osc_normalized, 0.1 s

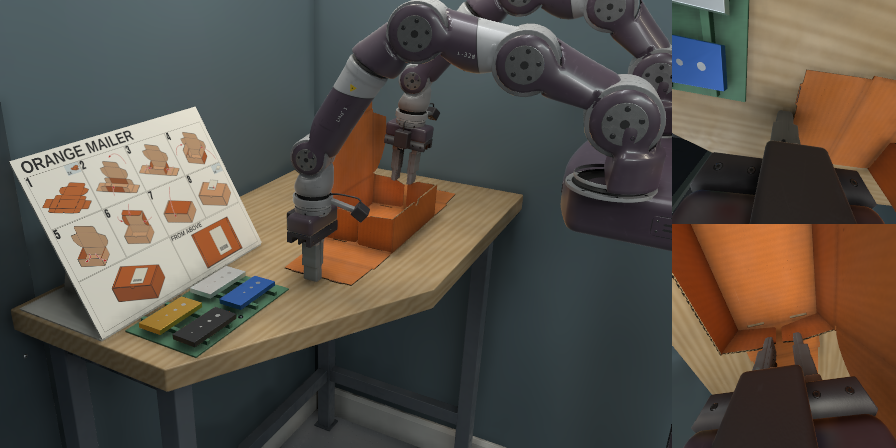R 539 -117 79, 8 0 -100, 100 2 8, 27. L 523 293 15, 1 1 -100, 2 -100 -1, 0. Base. Camera -79 1246 582, 46 -80 -39, -86 -51 1

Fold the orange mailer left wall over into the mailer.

[0.000, 0.000, 0.000, 0.000, 0.000, 0.000, 0.38, -0.003, 0.000, -0.019, 0.000, 0.000, 0.000, 1.00, 0.000, 0.000, 0.000]
